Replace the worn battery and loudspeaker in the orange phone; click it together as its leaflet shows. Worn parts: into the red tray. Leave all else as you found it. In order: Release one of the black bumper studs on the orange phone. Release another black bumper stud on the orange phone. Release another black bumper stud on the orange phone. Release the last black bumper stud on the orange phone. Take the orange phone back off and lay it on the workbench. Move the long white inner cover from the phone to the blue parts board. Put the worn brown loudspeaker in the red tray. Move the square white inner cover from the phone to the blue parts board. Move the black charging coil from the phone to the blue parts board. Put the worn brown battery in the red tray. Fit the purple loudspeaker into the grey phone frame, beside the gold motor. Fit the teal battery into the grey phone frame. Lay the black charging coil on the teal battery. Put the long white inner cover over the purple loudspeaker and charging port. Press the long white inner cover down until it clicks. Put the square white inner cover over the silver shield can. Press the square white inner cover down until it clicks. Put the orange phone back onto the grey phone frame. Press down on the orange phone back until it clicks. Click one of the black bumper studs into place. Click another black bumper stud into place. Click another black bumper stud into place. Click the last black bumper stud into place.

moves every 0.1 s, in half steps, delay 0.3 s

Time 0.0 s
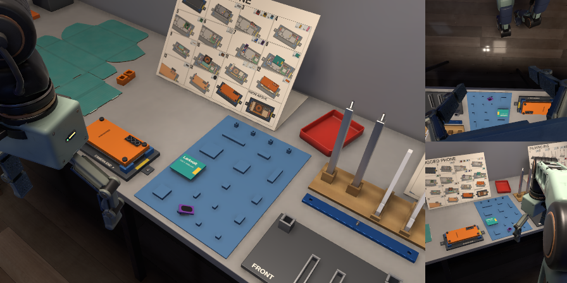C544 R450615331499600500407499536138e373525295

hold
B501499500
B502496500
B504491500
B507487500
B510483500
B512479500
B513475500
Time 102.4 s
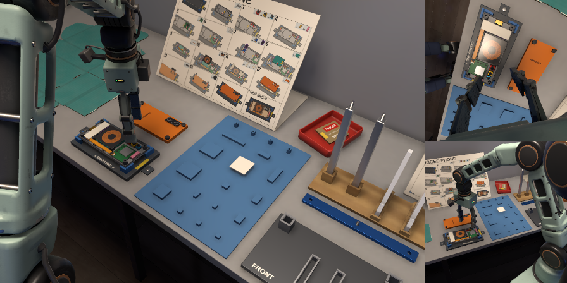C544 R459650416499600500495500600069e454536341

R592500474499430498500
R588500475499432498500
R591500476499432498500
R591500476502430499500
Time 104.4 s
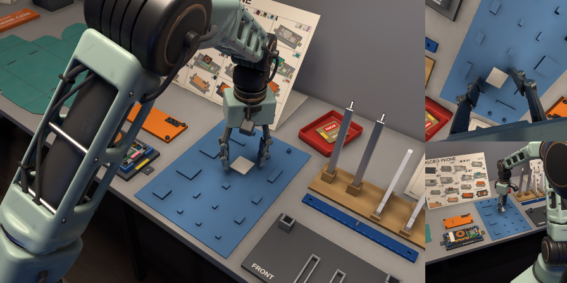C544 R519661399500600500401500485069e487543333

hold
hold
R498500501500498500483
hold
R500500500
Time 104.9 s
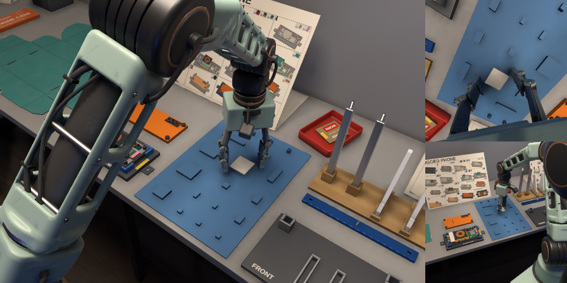C544 R520663399500600500401500485069e488544334

hold
hold
hold
R500498500
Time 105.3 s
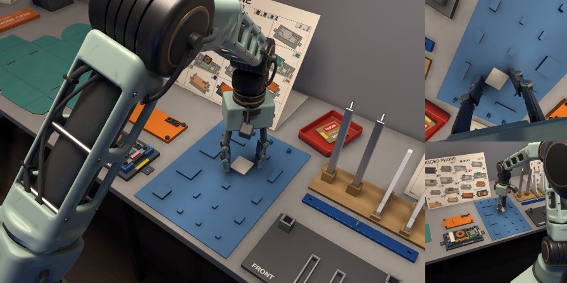C544 R519663399500600500401500484060e488544334

R500484500500500500490
R496468501
R480450501
R456444502
R418458504498502501500
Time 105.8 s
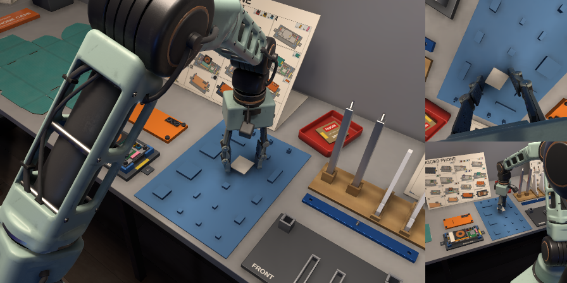C544 R520661399500600500401500484059e487544333

R387480506
R373492508
R373498508
R373500508
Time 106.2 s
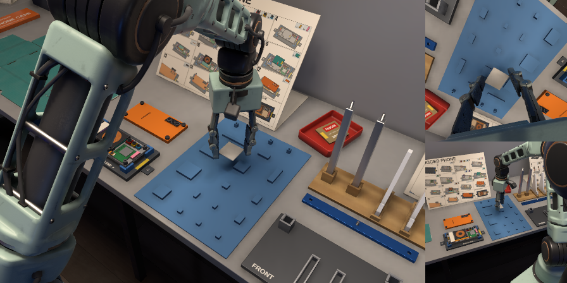C544 R510651400500600500401500485059e479538330

R371500506
R371500506501502502500
R377502507
R401512505
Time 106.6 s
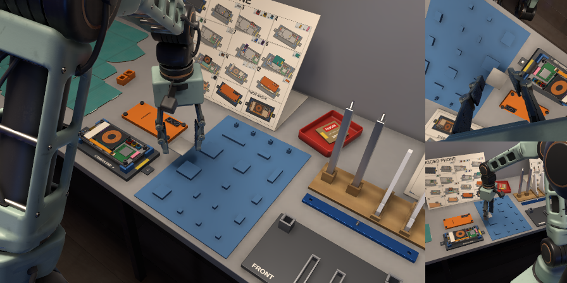C544 R482650402500600499401500485059e467533329

R428520504
R463514502501500504500
R490504500
hold
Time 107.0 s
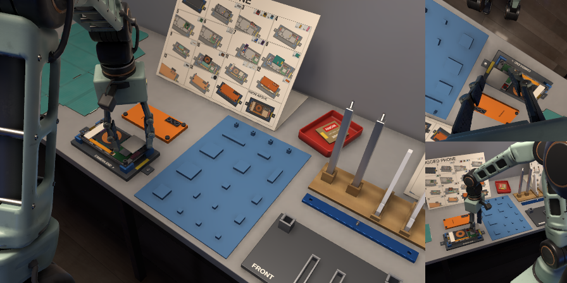C544 R456651403501600500401501486059e459532331

hold
hold
hold
R500512503
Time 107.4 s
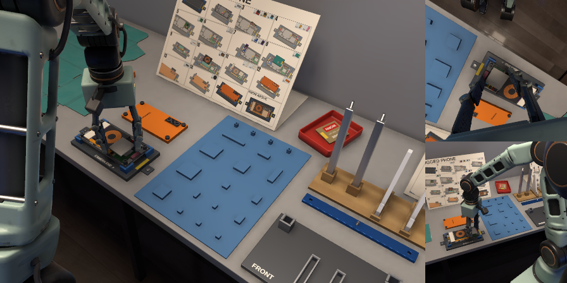C544 R451653404499600500401499486059e459532332

R498524504499498498500
R500524503e511510517
R501514502e509506508
R500506500e504502502
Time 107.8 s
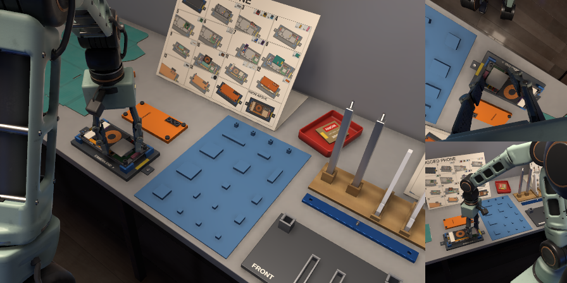C544 R451655404499600500401499486059e459533333

hold
hold
R500504500500500500510
R500504500500500500507
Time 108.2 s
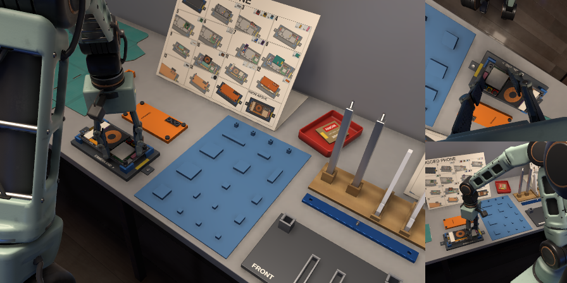C544 R451657404500600500401500485059e461534335

R500502500
hold
R500496500
R500490500
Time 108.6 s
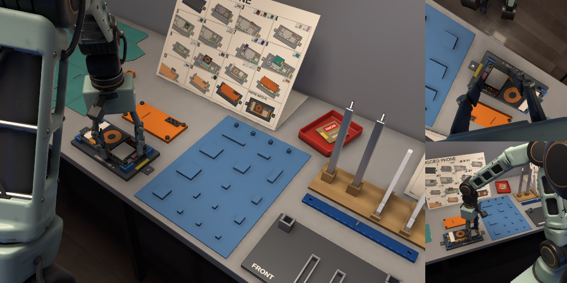C544 R451658404500600500401500485066e461534335

R501486504
R499488508
R498494510
hold
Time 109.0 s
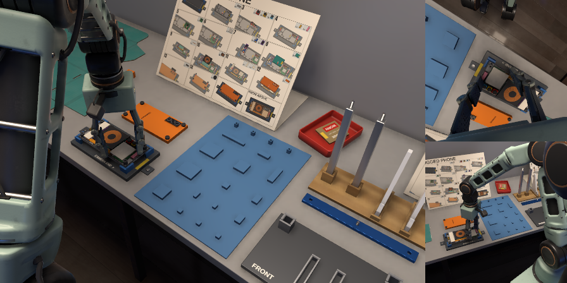C544 R451656404500600500401500485066e460534335

hold
hold
R500500500500500500460
R500500500500500500460
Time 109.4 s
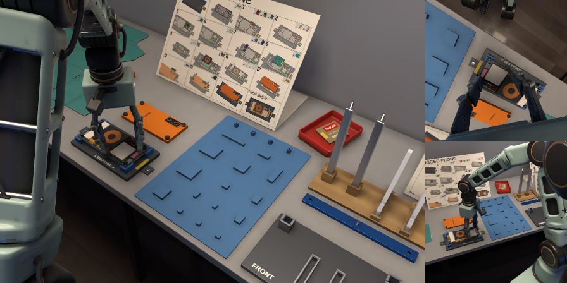C544 R451655406500600500401500485066e460534335

R500498500500500500460
R500500500500500500460
R500500500500500500469
hold
hold
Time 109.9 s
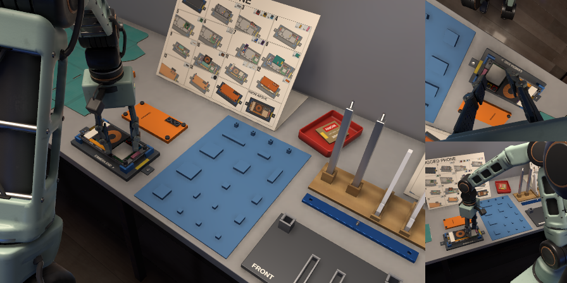C544 R451655406500600500401500485041e460534335

hold
R501504502
R501508502
R500516500
R499526498
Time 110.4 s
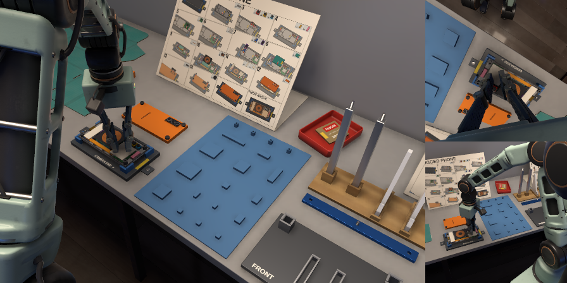C544 R451655406500600500401500485016e460534335

R500524500
R500526500
hold
hold
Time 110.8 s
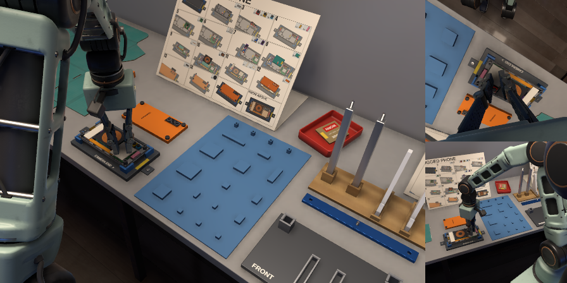C544 R451657406500600500401500485016e461534336

R500502500498500501540
R501482502498504501540
R503472510500520500540
R506474521502542499540
R511486530500556500540
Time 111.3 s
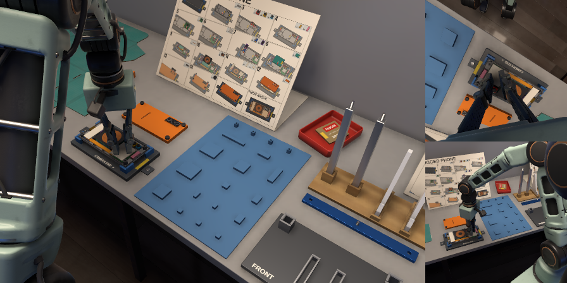C544 R451657406500600499401500485016e461535336

R513496536500564500540
R513500536500568500540
R512500537500568500540
R513500536500566500533
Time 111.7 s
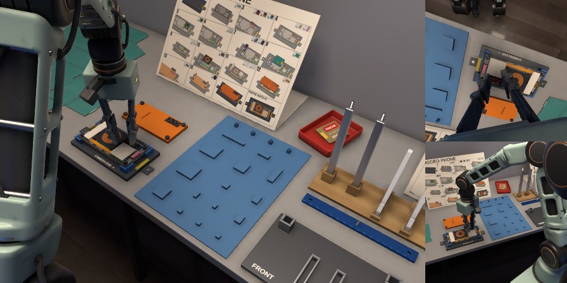C544 R452652410500600500401500513033e459534337

R513500536500566500500
R513500536503568500500
R512500534503568500500
R512500534500566500500
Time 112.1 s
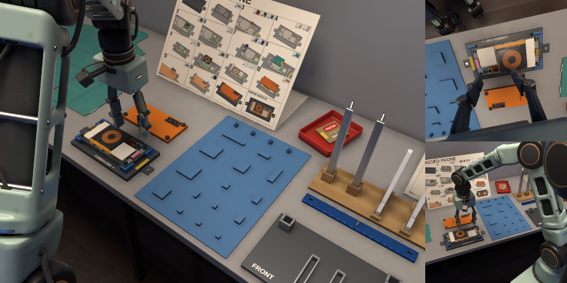C544 R455652418500600499420500560074e458537343

R513502536500566500500
R512502537502566499500e497516525
R512500534500568500500
R512500534500568500500
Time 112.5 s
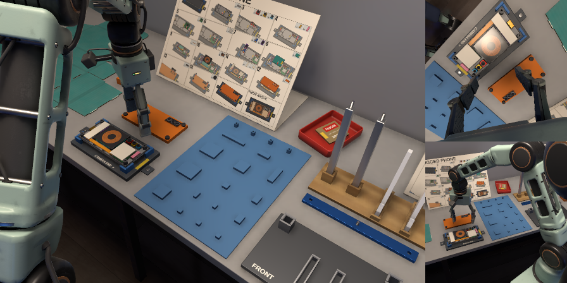C544 R458652426500600499461500592090e457541349

R513500536502566499500
R512504537503566500500
R512512534503564500500
R510534525500550500500
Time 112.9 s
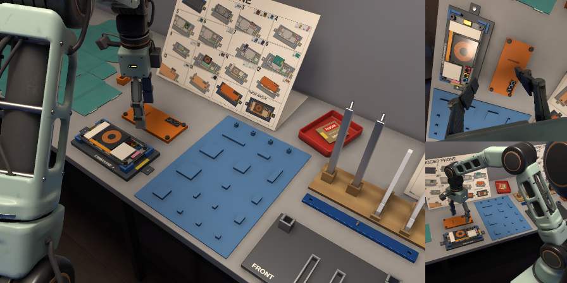C544 R461652433500600499513501599090e456545355

R507550518500534500500
R505536509502516499500
R503510503502504499500
hold
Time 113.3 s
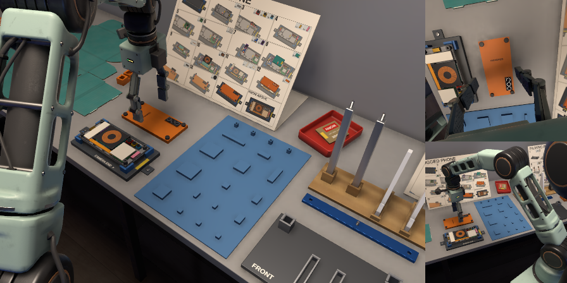C544 R463655440500600500555500583090e454550361

hold
R498506501
R497514500
R499522498498500501500
